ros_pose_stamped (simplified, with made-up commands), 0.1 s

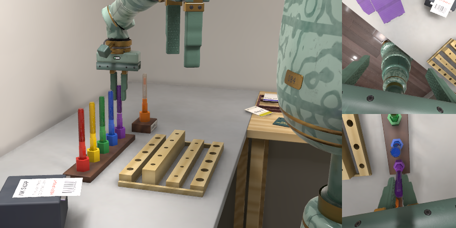R 384 -525 935, 0 0 -100, 95 -31 0, 13. L 350 50 1139, 0 0 -100, 0 -100 0, 110. Base. Camera 506 709 1238, -20 -94 -28, -98 21 2
right_pose: {position: {x: 0.3840, y: -0.5249, z: 0.9350}, orientation: {x: 0.810, y: 0.586, z: 0.000, w: 0.003}}
right_gripper: {position: 0.0132}
left_pose: {position: {x: 0.3496, y: 0.0500, z: 1.1386}, orientation: {x: 1.000, y: 0.000, z: 0.000, w: 0.000}}
left_gripper: {position: 0.1100}
base: {forward: 0.0000, left: 0.0000, turn_left: 0.000}

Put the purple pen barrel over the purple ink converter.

right_pose: {position: {x: 0.3842, y: -0.5248, z: 0.9306}, orientation: {x: 0.926, y: 0.377, z: 0.000, w: 0.002}}
right_gripper: {position: 0.0091}
left_pose: {position: {x: 0.3502, y: 0.0492, z: 1.1388}, orientation: {x: 1.000, y: 0.000, z: 0.000, w: 0.000}}
base: {forward: -0.0001, left: 0.0000, turn_left: 0.000}
